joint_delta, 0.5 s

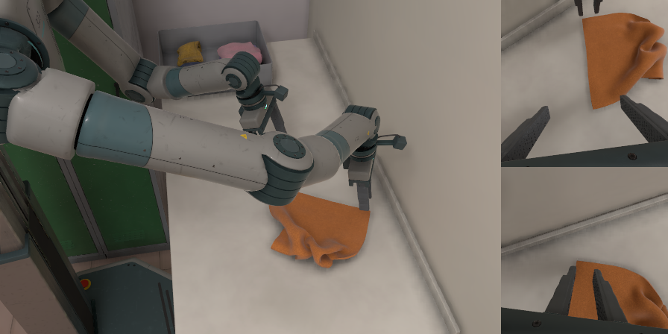R joints 66 19 -91 56 63 -67 -101, 760 -198 65, 17 -11 -98, -57 -82 0, 30. L joints 26 4 -41 102 17 -99 11, 579 -23 127, 29 -19 -94, -57 -82 -1, 125. Torso joints 936. Base. Camera 258 -855 1029, 20 65 -73, 95 -30 -1

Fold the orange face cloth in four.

L501490494481504496504460 B500500500
